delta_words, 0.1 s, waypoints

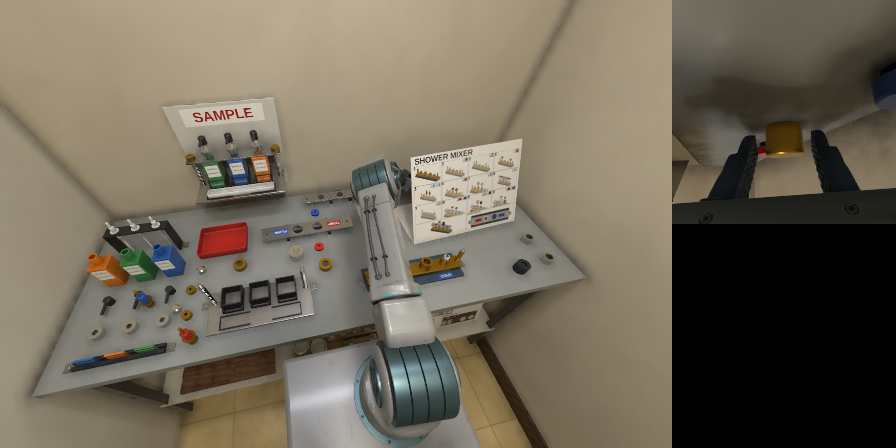R 323 715 847, 63 62 47, -60 0 80, 45. Base. Head -12 49. Camera 736, 0 75 66, 100 0 0

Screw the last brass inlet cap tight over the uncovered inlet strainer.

R left 2 up 2 near 1 close 45 B500500500 E496500
